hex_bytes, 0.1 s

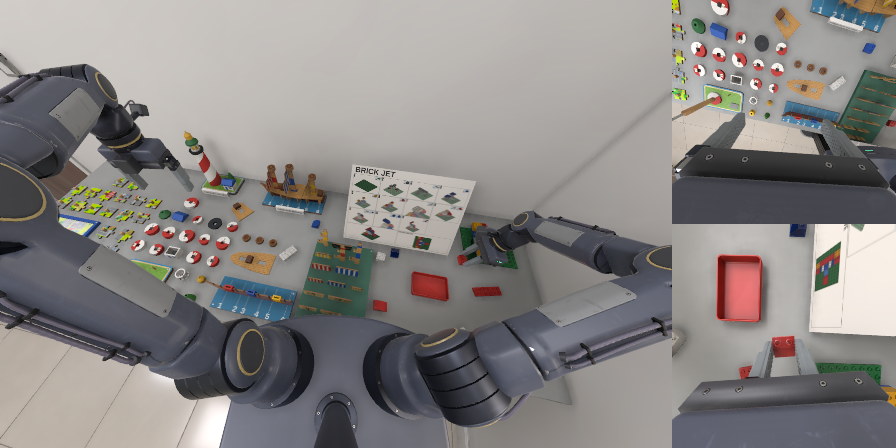R 456 717 343, -34 94 3, 7 0 100, 31. L -428 407 397, 0 100 0, 100 0 -6, 110. Base. Camera 805, 0 83 56, 100 0 0

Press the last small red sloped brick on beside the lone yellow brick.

6F685A7847D47F882DFFF800800800800800800000800800800
